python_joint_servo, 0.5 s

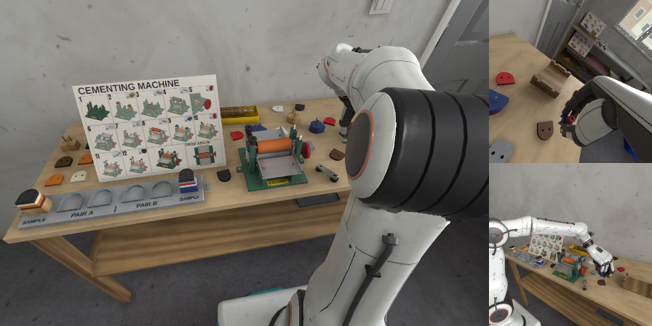R joints 21 7 101 -60 72 65, 543 -309 103, 2 -1 -100, 3 -100 1, 18, tips 21 45 177, 34 83 178, 9 86 178, -14 58 81, -31 59 74. Torso joints 320. Base. Head -10 46. Camera 21 142 588, 69 -12 -72, -17 -99 0
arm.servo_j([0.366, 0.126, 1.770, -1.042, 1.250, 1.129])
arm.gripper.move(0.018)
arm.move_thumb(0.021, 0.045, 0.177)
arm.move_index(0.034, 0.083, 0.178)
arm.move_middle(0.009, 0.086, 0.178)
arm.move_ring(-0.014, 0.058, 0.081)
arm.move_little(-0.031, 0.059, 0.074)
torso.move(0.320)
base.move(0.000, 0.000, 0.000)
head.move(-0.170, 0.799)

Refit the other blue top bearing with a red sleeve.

arm.servo_j([0.149, 0.055, 1.714, -1.113, 1.553, 1.108])
arm.gripper.move(0.003)
arm.move_thumb(0.022, 0.057, 0.174)
arm.move_index(0.033, 0.077, 0.176)
arm.move_middle(0.009, 0.081, 0.176)
arm.move_ring(-0.015, 0.062, 0.079)
arm.move_little(-0.030, 0.059, 0.072)
head.move(-0.167, 0.799)
